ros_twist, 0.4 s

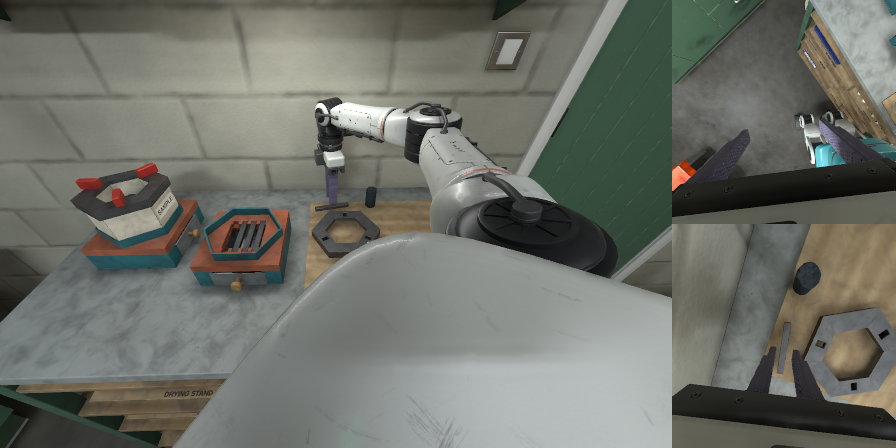R 435 -658 876, 0 -1 -100, -67 75 0, 30. L 348 311 1255, 0 0 -100, 0 -100 0, 128. Base. Head -62 41. Camera 109 -74 1347, 35 -66 -66, -88 -47 0

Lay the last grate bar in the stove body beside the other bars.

right_twist: {linear: {x: 0.001, y: 0.000, z: -0.065}, angular: {x: 0.01, y: 0.01, z: 0.00}}
right_gripper: {position: 0.030}
left_twist: {linear: {x: 0.000, y: 0.000, z: 0.000}, angular: {x: 0.00, y: 0.00, z: 0.00}}
left_gripper: {position: 0.128}
cmd_vel: {linear: {x: 0.000, y: 0.000}, angular: {z: 0.000}}
head: {pan: 0.00, tilt: 0.00}
